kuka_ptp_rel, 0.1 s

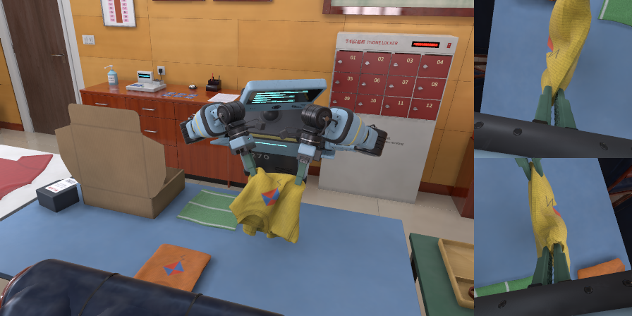R joints 139 6 -66 62 92 -87 -34, 627 54 1044, 24 46 -85, 97 -1 26, 5. L joints 147 34 -79 77 96 -98 -42, 626 201 1037, 27 -13 -95, -96 -5 -27, 7. Torso joints 256. Base. Camera 1581 301 1536, -87 -28 -41, -31 95 1

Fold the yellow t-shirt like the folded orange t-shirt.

R: GRIP(0.0)
L: GRIP(7.7)
